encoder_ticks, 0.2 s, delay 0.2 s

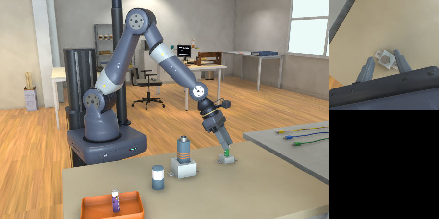R joints -39 38 96 -18 15 -156, 492 323 70, 46 27 -85, 52 -85 2, 47. Torso joints 502. Camera 1214 -432 480, -81 53 -26, 55 83 -1
1608,2475,3143,1839,2219,269,47,502

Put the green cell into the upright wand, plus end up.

1609,2473,3144,1842,2219,264,47,502
